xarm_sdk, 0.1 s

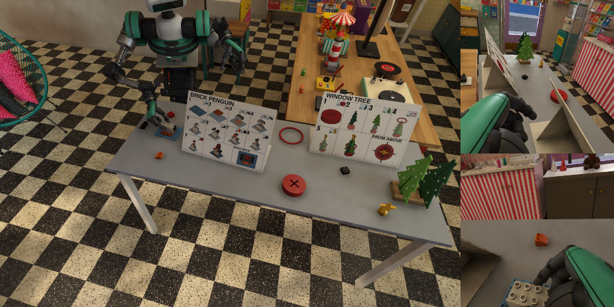R 659 -2 56, 26 64 -72, 93 -37 0, 14, tips 15 26 124, 15 65 125, 7 43 67, -10 40 61, -19 36 57. L 607 346 336, 67 -25 -70, -35 -94 -1, 53, tips 15 -1 124, 15 -93 125, 6 -43 74, -9 -40 66, -22 -39 60. Base. Camera 1633 281 929, -65 4 -75, 5 100 1
right.set_servo_cartesian([658.8, -1.8, 55.8, -179.8, -43.8, 67.9])
right.set_gripper_position(123)
right.move_thumb(14.8, 25.5, 124.1)
right.move_index(14.9, 65.4, 125.0)
right.move_middle(6.7, 43.3, 67.3)
right.move_ring(-9.6, 40.0, 60.8)
right.move_little(-19.4, 36.3, 56.8)
left.set_servo_cartesian([606.9, 346.1, 336.4, -179.4, -45.7, -20.9])
left.set_gripper_position(469)
left.move_thumb(15.0, -0.5, 124.3)
left.move_index(15.0, -93.4, 125.3)
left.move_middle(6.4, -43.5, 74.1)
left.move_ring(-9.5, -40.0, 66.3)
left.move_little(-21.5, -38.8, 60.0)
base.move(0.0, 0.0, 0.0)

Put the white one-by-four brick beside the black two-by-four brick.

right.set_servo_cartesian([659.0, -1.9, 52.8, -179.8, -43.8, 67.9])
right.set_gripper_position(0)
right.move_thumb(18.8, 57.1, 112.2)
right.move_index(20.7, 34.0, 111.8)
right.move_middle(6.6, 43.4, 67.2)
right.move_ring(-9.8, 40.2, 60.2)
right.move_little(-18.8, 36.7, 56.4)
left.set_servo_cartesian([606.8, 346.1, 336.5, -179.3, -45.7, -21.0])
left.set_gripper_position(471)
left.move_thumb(14.8, 0.3, 124.8)
left.move_index(14.7, -93.1, 125.7)
left.move_middle(6.4, -43.5, 74.2)
left.move_ring(-9.5, -40.1, 66.4)
left.move_little(-21.4, -38.9, 59.9)
base.move(0.0, 0.3, 0.0)
